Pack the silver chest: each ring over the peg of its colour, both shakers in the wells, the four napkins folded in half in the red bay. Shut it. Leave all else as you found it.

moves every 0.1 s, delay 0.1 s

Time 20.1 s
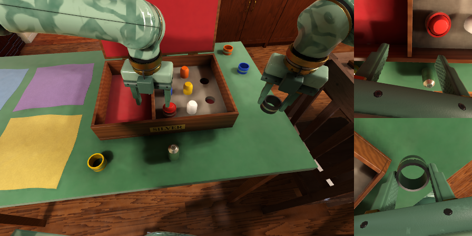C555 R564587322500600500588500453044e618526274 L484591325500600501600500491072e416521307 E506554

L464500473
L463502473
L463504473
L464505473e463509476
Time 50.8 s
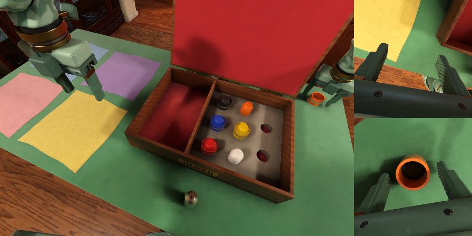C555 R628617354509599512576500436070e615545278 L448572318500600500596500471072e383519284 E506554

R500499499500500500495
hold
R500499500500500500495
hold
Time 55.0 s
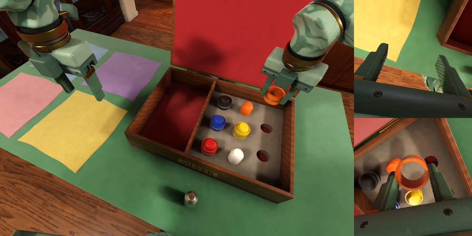C555 R566587331510599511577499436043e617526276 L448572318500600500596500471072e383519284 E506554

R482513517
R491514510
R498513504
R500507500
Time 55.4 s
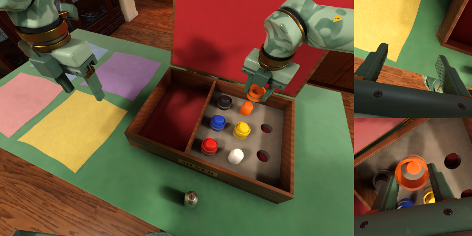C555 R559593337510599511577500436043e609529283 L448572318500600500596500471072e383519284 E506554

R500502499
hold
hold
R500501499
R498502497
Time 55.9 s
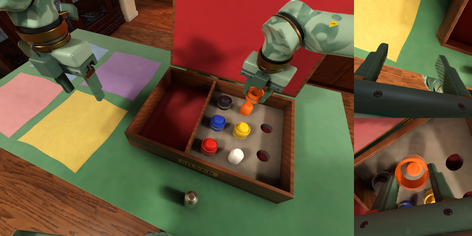C555 R559594337510599512577500436043e609530284 L448572318500600500596500471072e383519284 E506554

R497505496
R497507497
R498510498
R499513499
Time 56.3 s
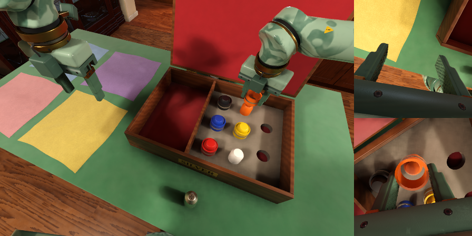C555 R558597336510599512577500436043e608531284 L448572318500600500596500471072e383519284 E506554

R500514499
R500514499
R500514499
R500514500
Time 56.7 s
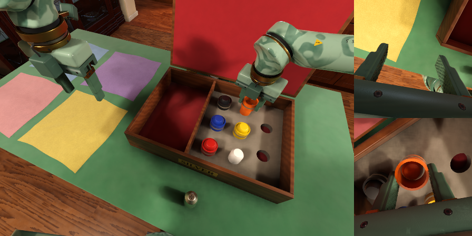C555 R558603336510599512577500436043e608534284 L448572318500600500596500471072e383519284 E506554

R500512499
R500510499
R500507500
R500505500
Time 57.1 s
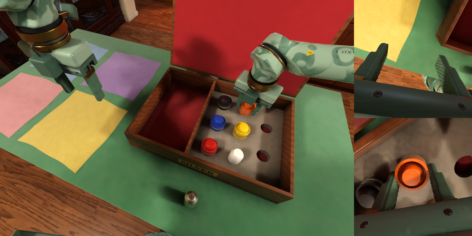C555 R558609335510599512577500436043e608537285 L448572318500600500596500471072e383519284 E506554

hold
hold
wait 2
R500499499500500500511
hold
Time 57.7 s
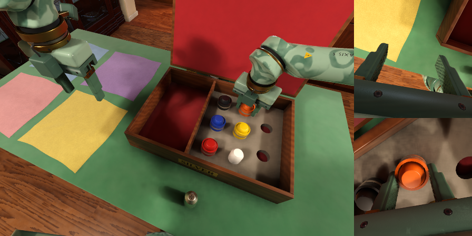C555 R558610336510599512577500436043e608538285 L448572318500600500596500471072e383519284 E506554

hold
hold
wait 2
R500493500
R500486500
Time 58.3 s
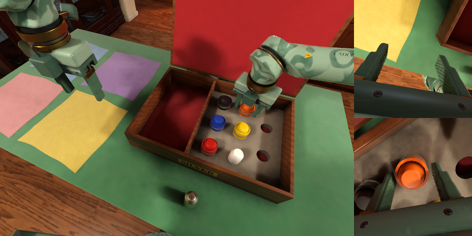C555 R558609335510599512577500436054e608538285 L448572318500600500596500471072e383519284 E506554

R499478499
R499471498
R499464496499498501500
R499459493498496501500
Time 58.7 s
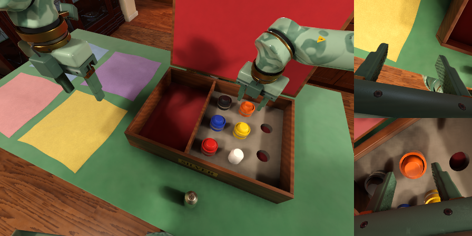C555 R557599335510599512577500436054e608533284 L448572318500600500596500471072e383519284 E506554

R498459486497494502500
R498463477496492502500
R498470468496491502500
R498478461495491503500
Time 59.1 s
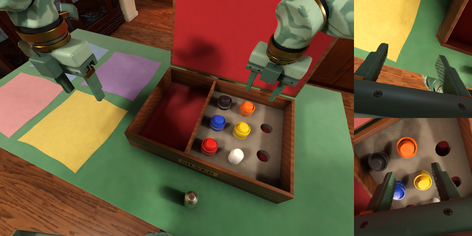C555 R557582328506599508583500444054e611524281 L448572318500600500596500471072e383519284 E506554

R499483457495491503500
R500486456495491502500
R500489461496492502500
R499491468497494502500
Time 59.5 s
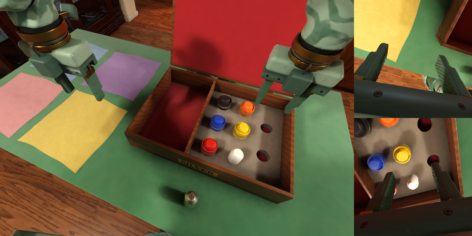C555 R557575310502600503590500456054e618520273 L448572318500600500596500471072e383519284 E506554

R499493476497497501500
R500495482498498500500
R500498490
hold
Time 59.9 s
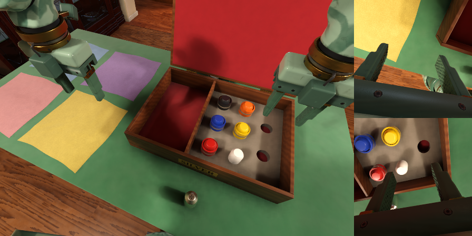C555 R557572301500600501592500461054e621519268 L448572318500600500596500471072e383519284 E506554

hold
hold
hold
E502499
E515494
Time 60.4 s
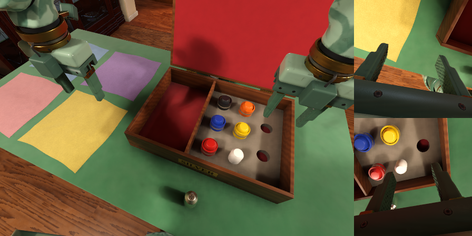C555 R557573301500600500592500461054e622519268 L448572318500600500596500471072e383519284 E506554

E541486
E575475
E607465
E631456
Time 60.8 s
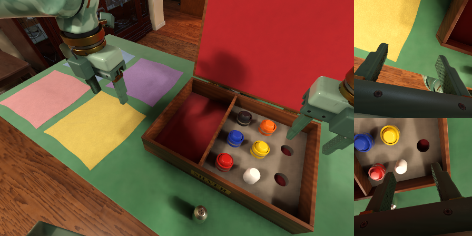C551 R569574287500600500582500443054e627520243 L466573326500600500588500453072e396520305 E517551

E645452
E648451
E639454
E619460
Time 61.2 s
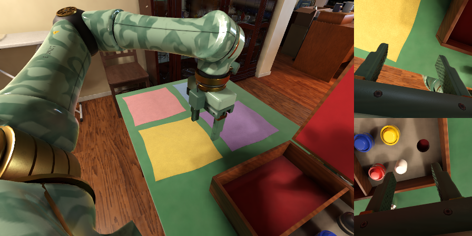C539 R590578236500600500535500406054e611525166 L527578326500600500545500411072e458524350 E552539

R499499500 E589470
E553482
hold
hold
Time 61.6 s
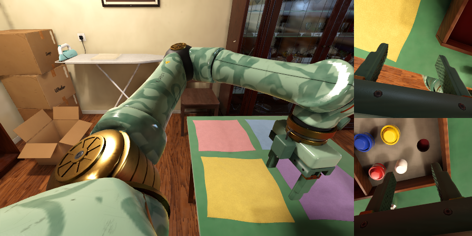C532 R586581202500600500498500400054e581527130 L561580309500600500509500400072e505527356 E573532

hold
hold
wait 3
B500502500
B500506499
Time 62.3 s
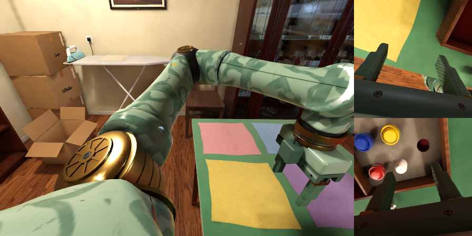C532 R586581200500600500497500400054e579527128 L563581308500600500507500400072e508527356 E574531

B500510498
B500514498
B500517498
B500521497
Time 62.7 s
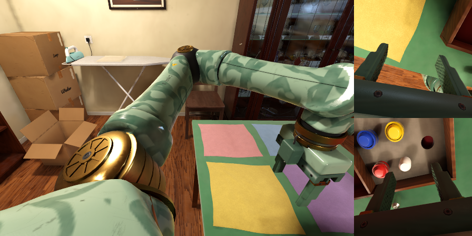C532 R586581201500600500497500400054e580527127 L563581308500600500507500400072e508527355 E574531

B499525496
B499529495
B500533495
B500536495
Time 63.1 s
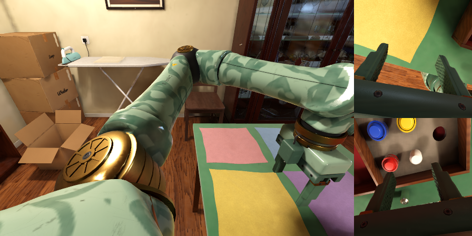C532 R586581200500600500497500400054e580527127 L563581308500600500507500400072e508527355 E574531

B500540494
B499543493
B499546493
B500548493
